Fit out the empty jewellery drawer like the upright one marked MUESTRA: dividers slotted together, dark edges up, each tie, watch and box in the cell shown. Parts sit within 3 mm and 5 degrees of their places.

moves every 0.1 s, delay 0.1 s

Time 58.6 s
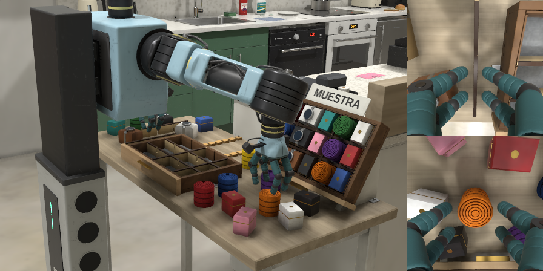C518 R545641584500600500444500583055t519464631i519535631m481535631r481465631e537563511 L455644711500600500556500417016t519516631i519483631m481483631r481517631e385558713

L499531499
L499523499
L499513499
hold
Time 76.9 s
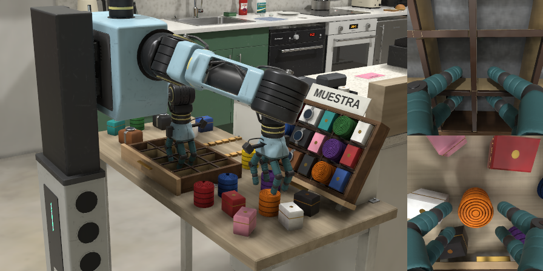C518 R545641584500600500444500583055t519464631i519535631m481535631r481465631e537564511 L483652650498600503554503416030t519523631i519477631m481477631r481523631e449574712

L499492500
L499484500
L500474507
L501467516
L504468534
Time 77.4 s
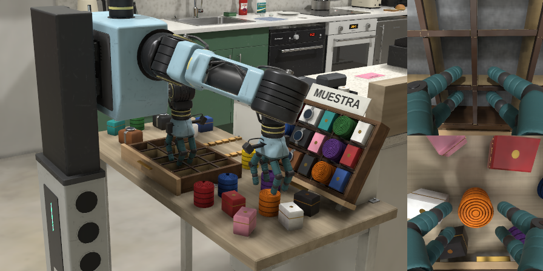C518 R545641584500600500444500583055t519464631i519535631m481535631r481465631e537564511 L483648651498600503554503416030t519523631i519477631m481477631r481523631e449572713

L506475551500501500500
L509484564
L510491571
L510496573
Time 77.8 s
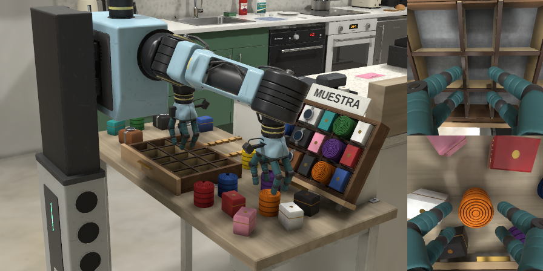C518 R545641584500600500444500583055t519464631i519535631m481535631r481465631e537564511 L486639664498600503554503416030t519523631i519477631m481477631r481523631e438565719

L510498574500501500500
L510500574
L510500574500501499500e480492502
L510499573
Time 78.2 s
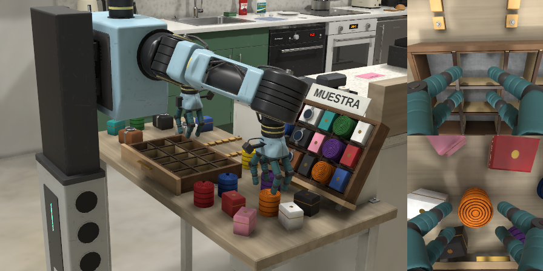C518 R545641584500600500444500583055t519464631i519535631m481535631r481465631e537563511 L489638688498600502553502415030t519523631i519477631m481477631r481523631e426561722

L510499573500500499500
L510499573
L511499574500501499500
L511499574
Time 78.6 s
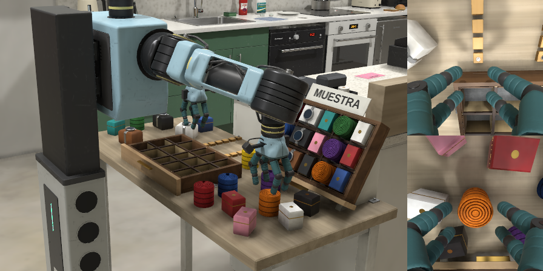C518 R545641584500600500444500583055t519464631i519535631m481535631r481465631e537563511 L493638712499600501553501415030t519523631i519477631m481477631r481523631e422559722

L511500574
L510500573
L510501571501501499500
L509502565
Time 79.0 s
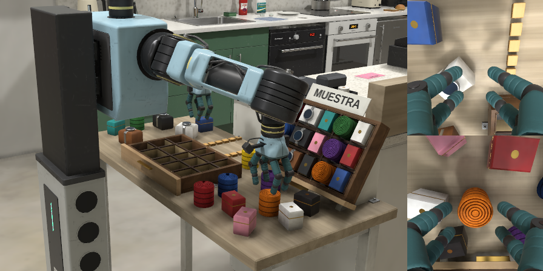C518 R545641584500600500444500583055t519464631i519535631m481535631r481465631e537563511 L497638737499600500552500415030t519523631i519477631m481477631r481523631e426560722

L509503557
L506505544
L505506530
L502506517501500500500
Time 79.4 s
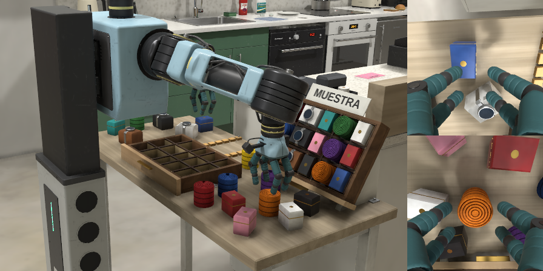C518 R545641584500600500444500583055t519464631i519535631m481535631r481465631e537563511 L500639757500600499551499414030t519523631i519477631m481477631r481523631e437563719

L501504507
hold
hold
hold
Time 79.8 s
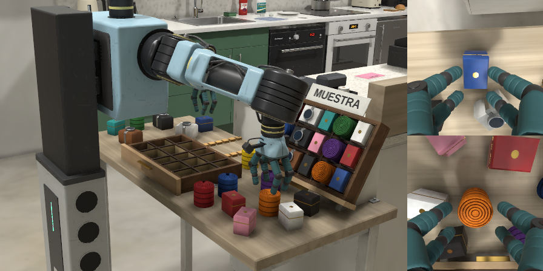C518 R545641584500600500444500583055t519464631i519535631m481535631r481465631e537563511 L501641761500600500551500414030t519523631i519477631m481477631r481523631e441565718

L500501499t500504500i500497500m500496499r500504500
L500503499t500511500i500490500m500490499r500511500
L500505498m500490500
L499506498m500493500
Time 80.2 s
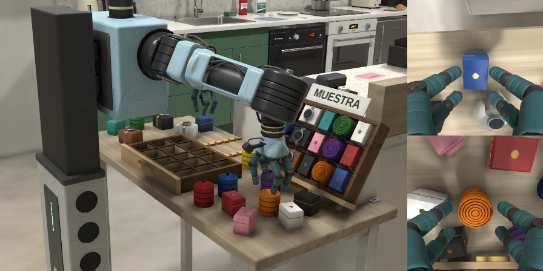C518 R545641584500600500444500583055t519464631i519535631m481535631r481465631e537563511 L501641761500600500551500414037t519527631i519474631m481473631r481526631e442565718

L499508498501500499500
L499509499
L499511499
L499512499500500500500
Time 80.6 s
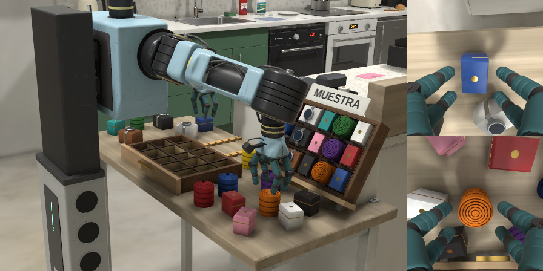C518 R545641584500600500444500583055t519464631i519535631m481535631r481465631e537563511 L502644761500600500551500414050t519534631i519467631m481467631r481533631e442566717

L499513499
L500512499
hold
L499503499
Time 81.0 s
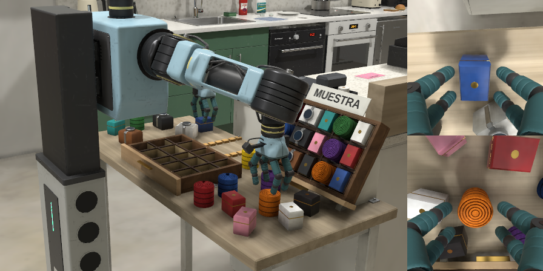C518 R545641584500600500444500583055t519464631i519535631m481535631r481465631e537563511 L502648761500600500551500414050t519534631i519467631m481467631r481533631e444569716

hold
hold
hold
Lt500495500i500505500m500505500r500495500
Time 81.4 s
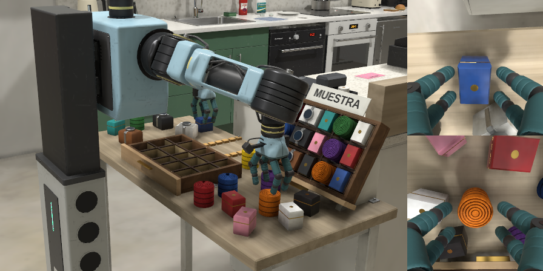C518 R545641584500600500444500583055t519464631i519535631m481535631r481465631e537563511 L502649761500600500551500414050t519534631i519467631m481467631r481533631e444569716

hold
Li500505500m500505500
Lt500495500i500505500m500505500r500495500
Li500505500m500505500r500495500
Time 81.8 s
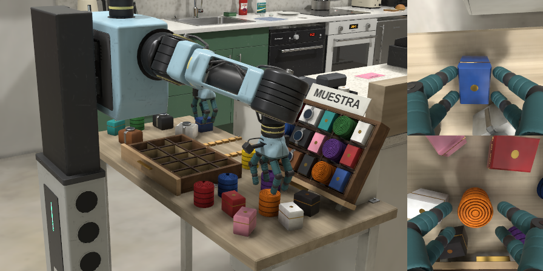C518 R545641584500600500444500583055t519464631i519535631m481535631r481465631e537563511 L502649761500600500551500414041t519529631i519471631m481471631r481529631e444569716

Lt500498500i500501500m500501500r500498500
Lt500493498i500513497m500513497r500488497
Lt500482494i500529489m500529489r500472490
L499498499t500473488i500542478m500541478r500460479
L499490499t500475490i500539480m500538481r500462481
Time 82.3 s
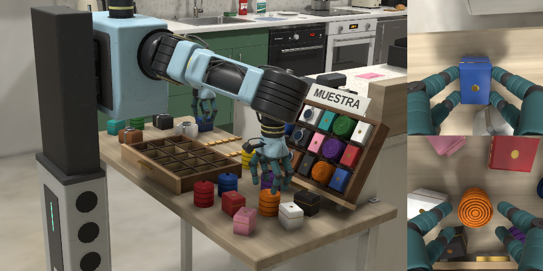C518 R545641584500600500444500583055t519464631i519535631m481535631r481465631e537563511 L502649761500600500551500414035t519526630i519475631m481475631r481526631e444569716

L499480498t500477491i500536482m500536483r500465483
L498465493t500479492i500535483m500535483r500466484
L498454484t500479493i500534484m500534484r500467485
L496452468t500480493m500533485r500468486e468471512
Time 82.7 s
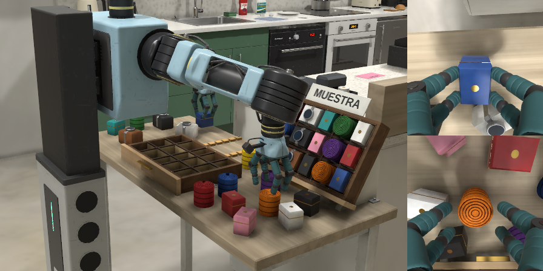C518 R545641584500600500444500583055t519464631i519535631m481535631r481465631e537563511 L502643760500600501551500414033t519525630i519475631m481475631r481525630e441566718

L494458452
L493471437499499500500i500533485m500532485
L492483429r500469486
L492492425
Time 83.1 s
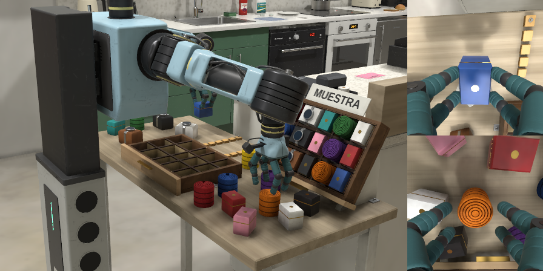C518 R545641584500600500444500583055t519464631i519535631m481535631r481465631e537564511 L500630745501600502552501414033t519525630i519475631m481475631r481525630e430558721

L492497424499499501500m500532486
L492499424
L492500424
L492500424498499500500
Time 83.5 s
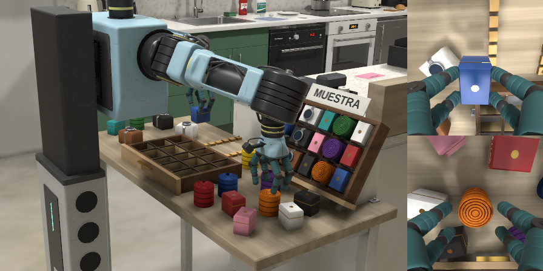C518 R545641584500600500444500583055t519464631i519535631m481535631r481465631e537564511 L498629721500600502552501415033t519525630i519475631m481475631r481525630e423556722

L492500423e511499499
L493499423
L493499423499499500500
L492500423
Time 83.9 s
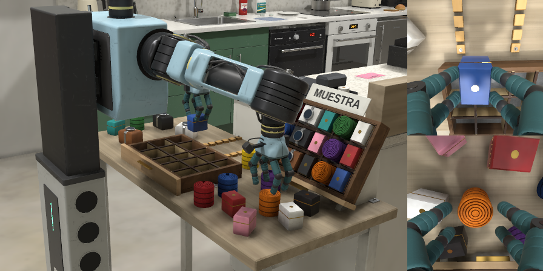C518 R545641584500600500444500583055t519464631i519535631m481535631r481465631e537563511 L495629696501600501553500415033t519525630i519475631m481475631r481525630e424556722

L492500424499499501500
L492500424499499501500
L492500424e547505488
L492500424499499500500e551504484
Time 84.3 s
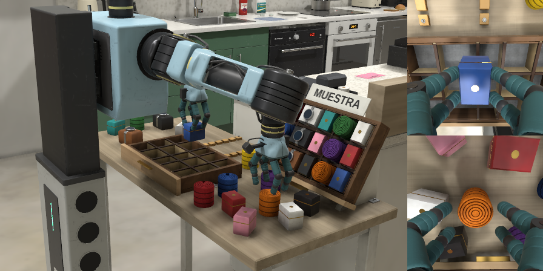C518 R545641584500600500444500583055t519464631i519535631m481535631r481465631e537563511 L493629672500600501554501416033t519525630i519475631m481475631r481525630e435557720

L492499424
L492499425499499500500
L492500426499499500500
L493501433t500481494
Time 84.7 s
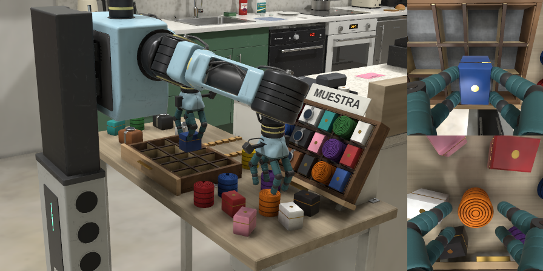C518 R545641584500600500444500583055t519464631i519535631m481535631r481465631e537564511 L491629647500600501555501416033t519525630i519475631m481475631r481525630e452559714

L494502442
L495503456
L496504469
L497503482
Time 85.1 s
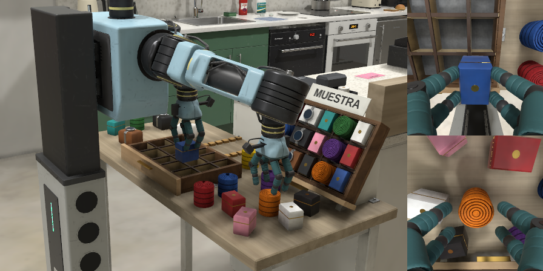C518 R545641584500600500444500583055t519464631i519535631m481535631r481465631e537564511 L489629630500600501555501417033t519525630i519475631m481475631r481525630e468563702

hold
hold
hold
Li500532486m500531486r500469487
hold
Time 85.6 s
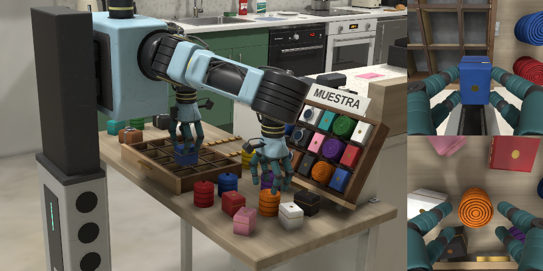C518 R545641584500600500444500583055t519464631i519535631m481535631r481465631e537564511 L489630626500600500555500417033t519525630i519475631m481475631r481525630e471564699

hold
hold
L498500501
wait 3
R499507501 L498506501500499500500
R499515502 L498513501
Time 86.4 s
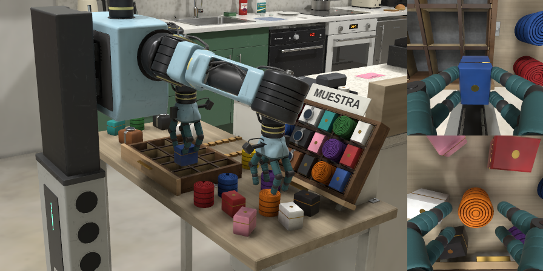C518 R545641584500600500444500583055t519464631i519535631m481535631r481465631e537564511 L488630626500600500555500417033t519525630i519475631m481475631r481525630e470564699

R499520502 L499523501
R499520501 L499529501499499500500
R499514500 L499531500
L498529500
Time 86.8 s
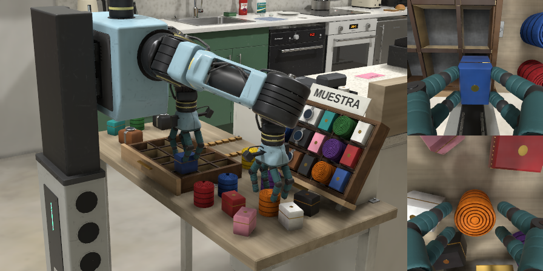C518 R545647584500600500444500583055t519464631i519535631m481535631r481465631e538566513 L488638626499600500556500417033t519525630i519475631m481475631r481525630e470567698

L499523500
R499500500 L498517501
L499510500
hold
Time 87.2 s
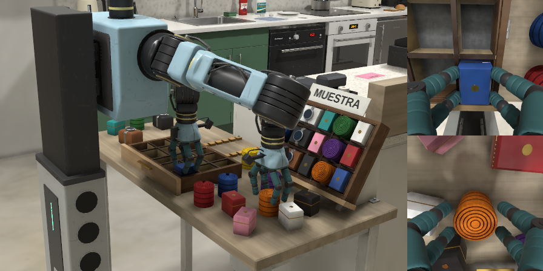C518 R545648584500600500444500583055t519464631i519535631m481535631r481465631e538566513 L488645626499600500557500418033t519525630i519475631m481475631r481525630e470571698

hold
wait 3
R498499501
hold
hold
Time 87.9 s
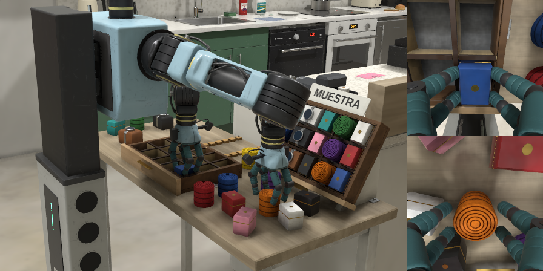C518 R545648584500600500444500583055t519464631i519535631m481535631r481465631e538566513 L488646626500600500557500418033t519525630i519475631m481475631r481525630e469572697

R498499500
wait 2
R499499500
Rt500505500i500495500m500495500r500505500 Lt500486496i500525490m500524491r500476491
Lt500495499i500509498m500509498r500492498
Rt500505500i500495500m500495500r500505500 Lt500501500i500499500m500499500r500501500
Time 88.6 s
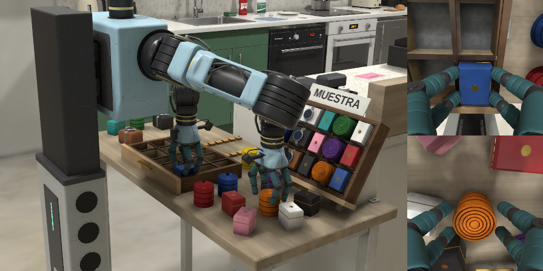C518 R545648584500600500444500583054t519465631i519535631m481535631r481465631e538566513 L488646626500600500557500418034t519525630i519475631m481475631r481525630e469572698

Rt500505500i500495500m500495500r500505500 Lt500503500i500497500m500497500r500503500
Rt500505500i500495500m500495500r500505500 Lt500505500i500495500m500495500r500505500
Rt500507499i500489498m500489498r500512498 Lt500507500i500493500m500493500r500507500
Rt500517495i500473491m500473491r500527491 Lt500505501
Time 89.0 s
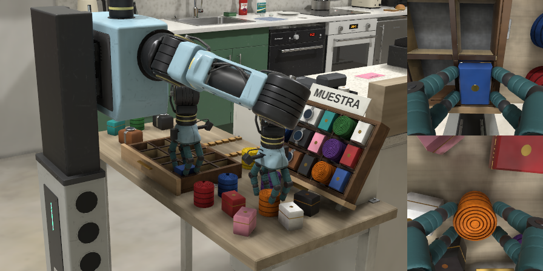C518 R545648584500600500444500583042t519471631i519529631m481530631r481470632e538566513 L488646626500600500557500418040t519528630i519472631m481472631r481528631e469572698

Rt500522492i500466485m500465485r500535485
R499498500t500515495i500476491m500474491r500526491 L499499501r500501500
R499491500t500511497i500481494m500480494r500520494 L499491501
R498481501t499509498i500484495m500482495r500518495 L498483502
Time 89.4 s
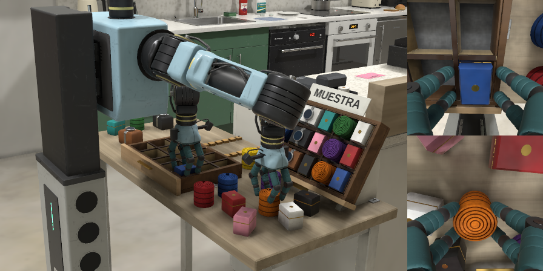C518 R545648584500600500444500583036t519474630i519526631m481527631r481473631e538566513 L488646626500600499557500418051t519533631i519467631m481467631r481533631e469572698

R494466504500497499500t499508498i500485495m500484495r500516495 L494479509
R487455509500492500500i500485496 L490481521501498500500
R475453520500484500500t500510498i500483495m500482495r500518495 L484486538501497500500
R463459530500475500500t500512497i500480494m500478493r500522493 L478491554500495500500
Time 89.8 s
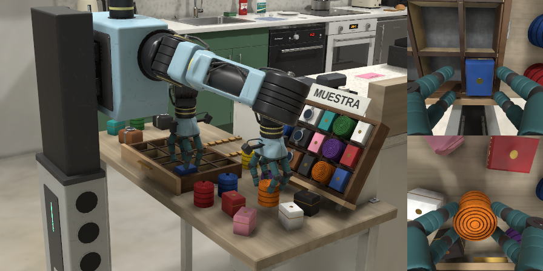C518 R544639585500600500442500581037t519473630i519526631m481527631r481472631e538564512 L487641628500600500557500418051t519533631i519466631m481466631r481533631e468569701

R452471538499468500500t500515496i500476492m500475491r500525491e525508539 L474495565500495500500
R446482543499463500500 L472498571500495500500
R443491545499461500500t499514496i500477492 L471499572501495501500
R442496546500461500500m500476492r500524492 L470499572501495501500e413483526
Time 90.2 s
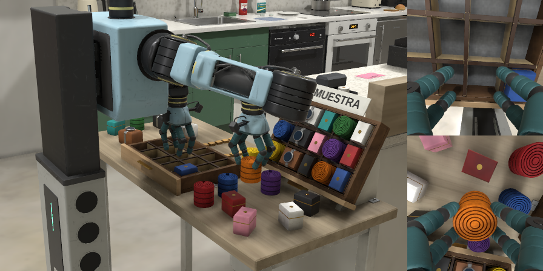C518 R531628596500600500420500559036t519474630i519526631m481527631r481473631e544566522 L480638647500600499561499421051t519533631i519466631m481466631r481533631e449564715

R441499546501461500500 L469500571501495501500e410485516
R441499546501460501500 L467500571501495500500e407487505
R441500546501460501500t500513496i500478492m500477492 L464500570501495500500
R441499545500460501500 L462500569501495500500
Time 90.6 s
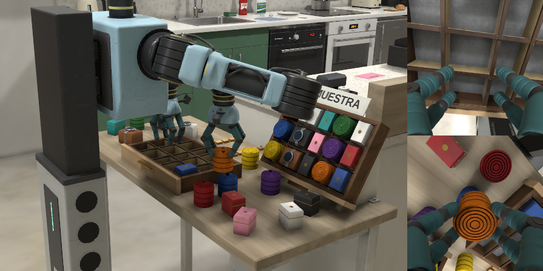C518 R512628612501600500402501519036t519474630i519526631m481527631r481473631e551572547 L471638671500600499566500425051t519533631i519466631m481466631r481533631e420559722

R442499545500461500500 L460500567501495501500
R444500543501462500500 L458500566501495501500
R449500540501465501500t499514496i500477492m500476492r500525492 L456500565501496501500
R456502534501470501500 L455500564501496500500
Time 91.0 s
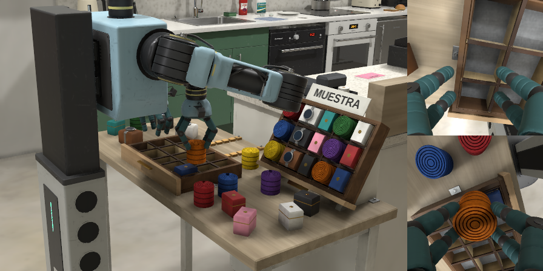C518 R493628627501600499403500474036t519474630i519526631m481527631r481473631e548576574 L459638693500600499570499428051t519533631i519466631m481466631r481533631e391558716

R467503525501477501500 L453500563501495500500e452503463
R477504517501484501500 L452500562501495501500e461506466
R487503509 L451500561501494501500
R494501504501496500500 L451500561501494501500
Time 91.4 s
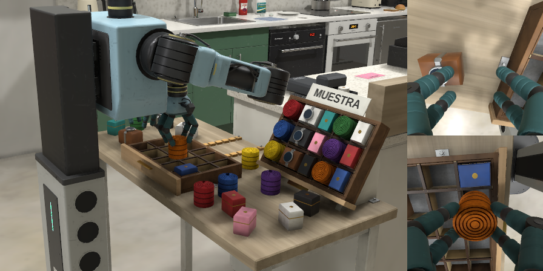C518 R481629637500600499415500447036t519474630i519526631m481527631r481473631e541576590 L445638714501600499573499432051t519533631i519466631m481466631r481533631e373559704

Rt500511497i500481494m500479493r500521493 L451500561501494501500
R500499499501500500500t500508498i500485495m500483495r500517495 L452500560501495501500e492502490
L456501555501495501500
Rt499509498 L462503548502495500500
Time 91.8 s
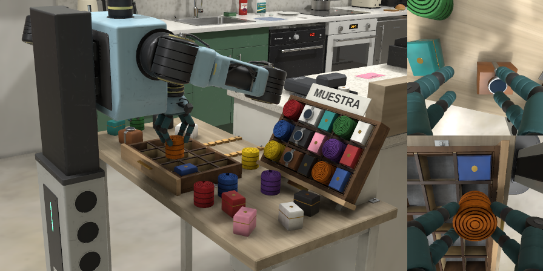C518 R480629638500600500417500444037t519474630i519526631m481527631r481472631e540576591 L430639734500600499578499437051t519533631i519466631m481466631r481533631e367559697

R500500499i501483496m501482495r501519495 L471505536
Rt499512497i501480494m501478493r501523493 L480506526
Rt500514496i501477492m501475491r501526491 L488505514501499501500
Rt500513497i501479494m501478493r501523493
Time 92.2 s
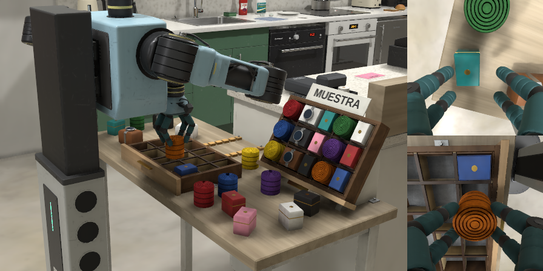C518 R480629638500600500417500444037t519473630i519526630m481527631r481472631e540576591 L419640748501600500580499440051t519533631i519466631m481466631r481533631e367560697

Rt500510497i501483495m501481494r501519494
Rt499510498m501482495
Rm501482495r501519495
Rm501482495r501519495 L500499499
hold
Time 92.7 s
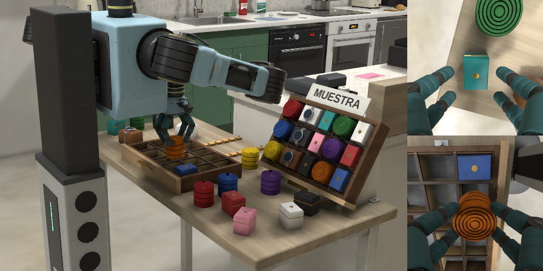C518 R480629639500600500417500444037t519473630i519526630m481527631r481472631e540576591 L418641750500600500581500441051t519533631i519466631m481466631r481533631e368559698

hold
R501500497 L501498498
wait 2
L500499498
Ri501484496m501482495r501519495
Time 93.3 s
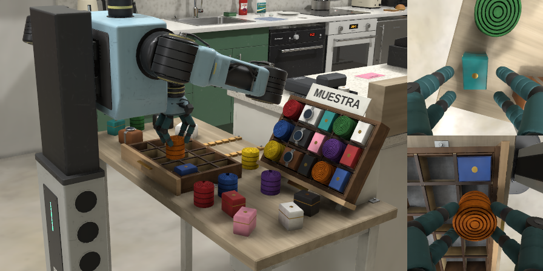C518 R480629638500600500417500444037t519473630i519526630m481527631r481472631e540576591 L418641750500600500581500441051t519533631i519466631m481466631r481533631e368559698

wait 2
R500505499 L500504499
R500512499 L499509498500499500500
R500523498 L499515498
R500529498 L499519498
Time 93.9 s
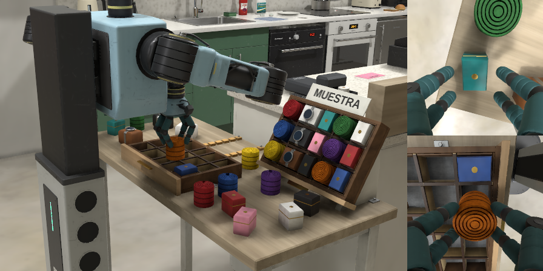C518 R480631638500600500417500444037t519473630i519526631m481527631r481472631e540577590 L418642750500600500581500441051t519533631i519466631m481466631r481533631e368559699

R499531498t500511497i501481494m501480493r501521493 L500518499
R499529498t500513496i501479493m501477492r501524492 L500514499e504503504
R500523499t500515496i501476492m501475491r501526491 L500508499
R500517499i501476492m501475491r501526491
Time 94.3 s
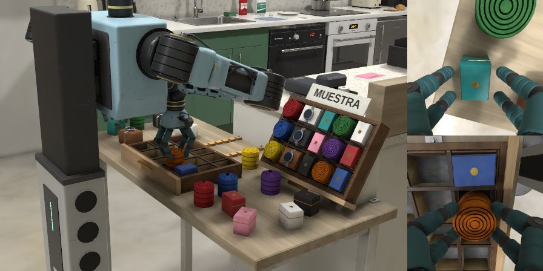C518 R480639638500600500417500444037t519473630i519526631m481527631r481472631e539581589 L418648750500600500581500442051t519533631i519466631m481466631r481533631e370559701

R500510499t499514496i501476492m501475491r501526491
Rt499511497i501480494m501479493r501522493
Rt499509498i501485496m501483495r501518495
Ri501485496m501483495r501518495
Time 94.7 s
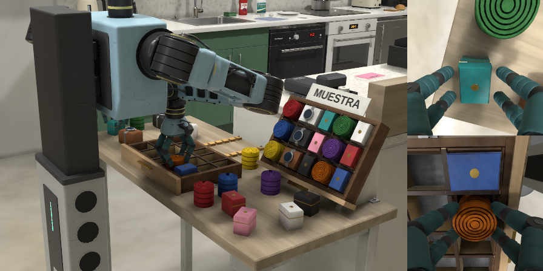C518 R480645638500600500417500444036t519474630i519526631m481527631r481472631e538583589 L418649750500600500581500442051t519533631i519466631m481466631r481533631e370560701

Ri501484496m501483495r501518495
Ri501484496m501482495r501519495
Rt500505499i501492498m501491498r501510498 Lt500495500i500505500m500505500r500495500
Rt501500500i500500499m500499500r500499500
Rt500498500i500502500m500502500r500498500 Lt500495500i500505500m500505500
Rt500496500i500503500m500503500r500496500 Lt500495500i500505500m500505500r500496500
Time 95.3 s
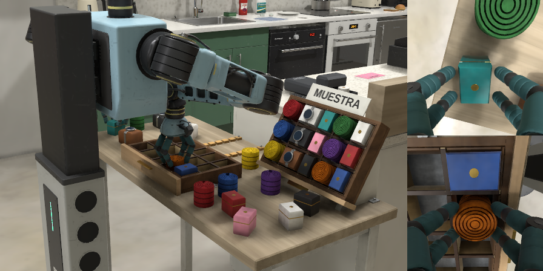C518 R480645638500600500417500444038t519473630i519527631m481528631r481472631e538583589 L418649750500600500581500442045t519530631i519469631m481469631r481531631e370560701

Rm500503500 Lt500495500i500505500m500505500r500496500
Ri500502500 Li500505500m500505500r500496500
Ri500502500 Lt500495498i500508498m500508498r500493498
Ri500502500 Lt500484495i500524492m500524492r500477493
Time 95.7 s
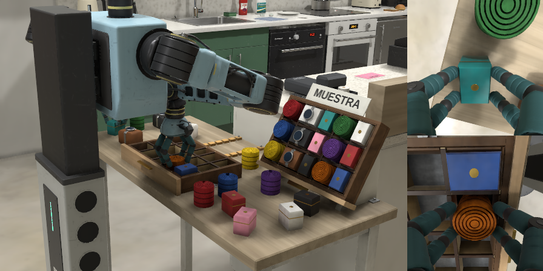C518 R480645638500600500417500444044t519469630i519530631m481531631r481468631e538583589 L418649750500600500581500441037t519526631i519473631m481473631r481527631e370560701

Rt499499500m500501500 Lt500475490i500537483m500536483r500465484
Lt500477491i500535484m500534484r500466485
R500495498t499499500 L500494499t500479492i500533485m500532486r500469487
R500487498t500499501 L500486499t500480493i500531487m500531487r500471488
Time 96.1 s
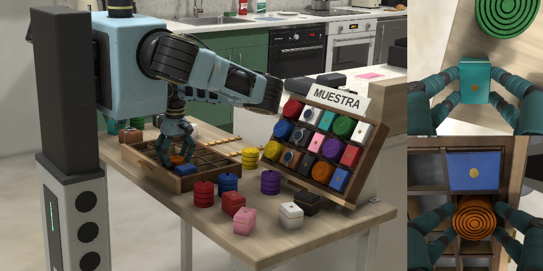C518 R480645638500600500417500444047t519469630i519531631m481532631r481468631e538583589 L418649750500600500581500442033t519524630i519474631m481475631r481525630e370560701

R504482495 L503472496t500481494i500530488m500529488r500472489
R511483489 L508458491500501500500t500482494i500529488r500473489
R523487478500502500500 L518452481500502500500m500528489r500473490
R536491466500503500500e526487459 L530454469500504500500r500474490e495501492
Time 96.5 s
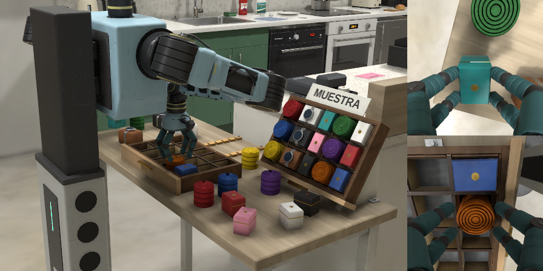C518 R481641637500600501417500444048t519468631i519531631m481532631r481468631e540581588 L419642749500600500581500441034t519524630i519474631m481475631r481525630e368560698

R547495456500504500500e529484442 L542465458500505500500i500528489e500501500
R553498450499505500500e528482430 L549478451500506500500t500483494m500527489e507501508
R556499448499505500500 L553488448500507500500e515498517
R557500447499506500500 L554495446499507500500e521497523
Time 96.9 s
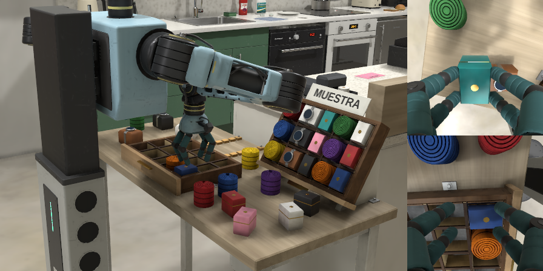C518 R496638623500600501414500448048t519468631i519531631m481532631r481468631e549576571 L433629736500600501577501437034t519524630i519474631m481475631r481525630e367559697

R557500446499505500500 L555498445499507500500e528495529
R557500446499506500500 L556499444499507499500e535495532
R557500446499505500500 L556499444499507499500
R557500446499506499500 L556499444499507499500
